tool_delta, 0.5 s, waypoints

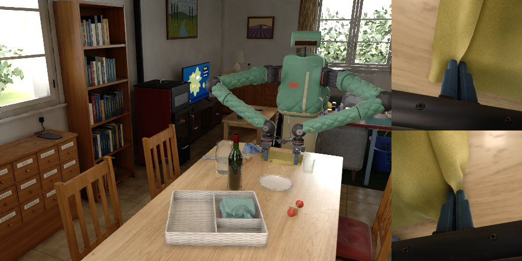R 451 797 1952, -2 100 -3, -35 -4 -93, 2. L 624 797 1888, -1 100 -2, 35 2 94, 2. Base. Camera 811, 0 30 95, 100 0 0

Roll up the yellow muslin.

R500498489500500500498 L500502489500500500498 B500500500
